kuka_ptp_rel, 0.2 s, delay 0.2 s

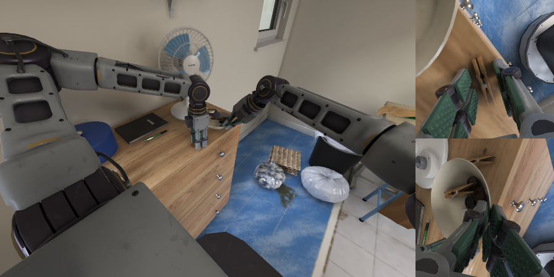R joints 97 -15 -95 52 -63 56 -120, 554 366 81, -2 60 -80, 3 -80 -60, 6. L joints -1 112 -5 122 104 -73 8, 433 430 20, 1 1 -100, -37 -93 -1, 32. Torso joints 310. Camera 89 62 455, 56 52 -64, 68 -74 0

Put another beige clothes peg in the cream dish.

R: GRIP(0.0)
L: PTP_REL {A1 -0.13, A2 -0.03, A3 0.14, A4 -0.09, A5 0.03, A6 -0.04, A7 -0.04}
L: GRIP(2.1)
